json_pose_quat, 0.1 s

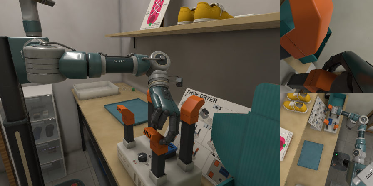R 343 -682 234, -37 -1 -93, 0 -100 1, 40, tips 15 18 124, 24 73 125, 7 73 125, -10 43 56, -22 42 51. Base. Camera 93 -1032 497, 45 84 -30, 88 -48 -1
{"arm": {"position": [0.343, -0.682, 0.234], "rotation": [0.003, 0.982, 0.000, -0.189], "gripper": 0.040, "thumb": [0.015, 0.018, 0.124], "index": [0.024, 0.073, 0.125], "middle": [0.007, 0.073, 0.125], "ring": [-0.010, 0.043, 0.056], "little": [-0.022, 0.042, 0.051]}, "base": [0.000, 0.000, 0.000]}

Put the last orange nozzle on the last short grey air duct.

{"arm": {"position": [0.343, -0.681, 0.230], "gripper": 0.025, "thumb": [0.017, 0.037, 0.120], "index": [0.023, 0.063, 0.124], "middle": [0.006, 0.064, 0.123], "ring": [-0.010, 0.044, 0.056], "little": [-0.022, 0.042, 0.050]}}
